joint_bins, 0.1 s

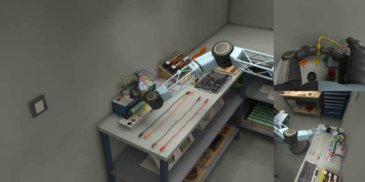R joints 25 89 61 78 3 -74 19, 1074 9 153, 92 -38 -7, -37 -92 14, 3, tips 0 -16 159, 30 95 176, 0 11 161, -30 95 176. Torso joints 603. Base. Camera 141 1331 1099, 46 -71 -52, -86 -51 -7

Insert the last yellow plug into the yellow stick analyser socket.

127 129 128 126 128 128 128 0 128 128 128 128 128 128 128 128 128 128 128 128 128 128 128 128
